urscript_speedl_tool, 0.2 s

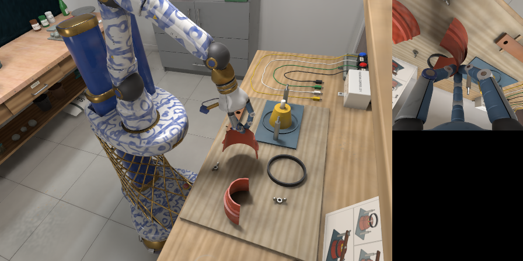R 83 582 588, 28 95 -14, 39 2 92, 1, tips 0 -10 146, 7 5 146, -6 4 146. Base. Camera 1572, -8 70 71, 99 12 0

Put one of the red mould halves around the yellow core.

speedl(in_tool([-0.097, 0.078, -0.207, 0.00, 0.00, 0.00]), a=5)
rq_move(255)
set_thumb([0.000, 0.000, 0.000])
set_index([0.005, -0.006, 0.000])
set_middle([-0.005, -0.001, 0.000])
set_base([0.000, 0.000, 0.00])
